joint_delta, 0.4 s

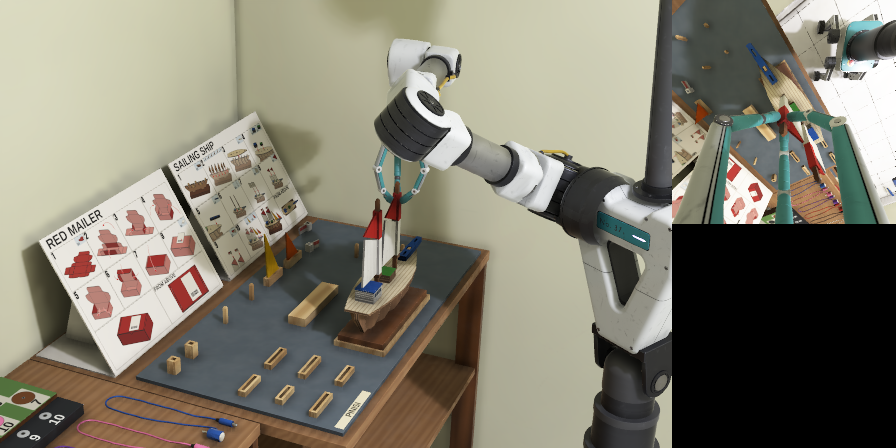R joints 120 -4 63 138 54 89 -19, 180 -511 275, 4 -1 -100, 51 86 1, 13, tips 0 -13 198, 9 6 199, -13 8 199. Torso joints 307. Base. Camera 1389 1097 1118, -50 -76 -41, -84 55 1

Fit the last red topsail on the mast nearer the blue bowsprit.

R500500500500500500500506t500497500i503502500m497501500 B500500500
